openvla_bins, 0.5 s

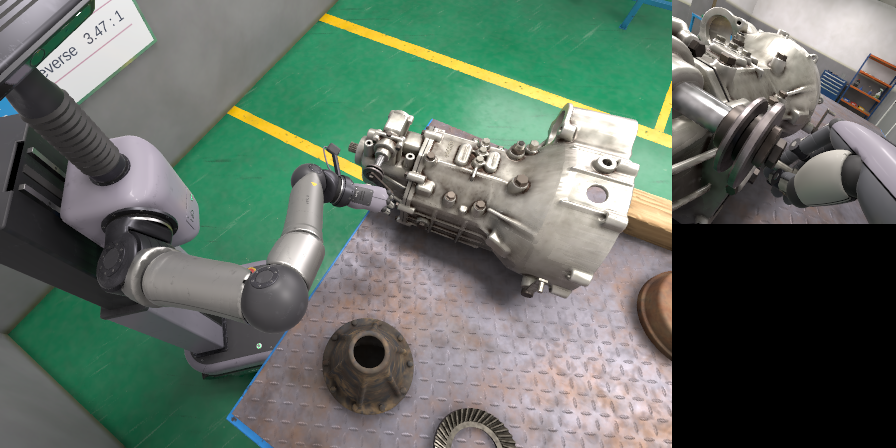R 114 -51 835, 47 14 87, 85 21 -49, 0, tips 13 41 102, 18 43 105, 4 35 102, -10 38 103. Camera 908, -6 -46 -89

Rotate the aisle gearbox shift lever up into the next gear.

135 123 118 125 132 126 0 128 128 128 128 128 128 128 128 128 128 128 128
